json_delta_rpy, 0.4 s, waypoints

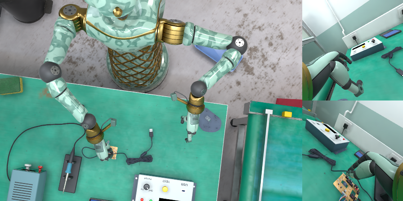R 546 9 808, 13 29 -95, 97 17 18, 0, tips 13 33 105, 14 45 106, 5 37 57. L 418 280 857, 33 -22 -92, -91 -33 -24, 38, tips 13 -5 96, 13 -74 97, 5 -37 62. Camera 443 167 2066, -10 -2 -99, -14 99 -1

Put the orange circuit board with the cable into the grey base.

{"right": {"position": {"x": 55.0, "y": 5.0, "z": -6.0}, "rotation": {"roll": 2.1, "pitch": -8.2, "yaw": -5.7}, "thumb": {"thumb_x": 0.1, "thumb_y": 7.0, "thumb_z": -2.2}, "index": {"index_x": 1.1, "index_y": -6.7, "index_z": -2.1}, "middle": {"middle_x": 0.0, "middle_y": 0.0, "middle_z": 0.1}}, "left": {"position": {"x": 0.6, "y": -0.2, "z": -0.3}, "grip": 0.48, "thumb": {"thumb_x": -0.1, "thumb_y": -0.2, "thumb_z": 0.0}, "index": {"index_x": 0.0, "index_y": -0.1, "index_z": 0.0}, "middle": {"middle_x": 0.0, "middle_y": 0.0, "middle_z": 0.1}}}
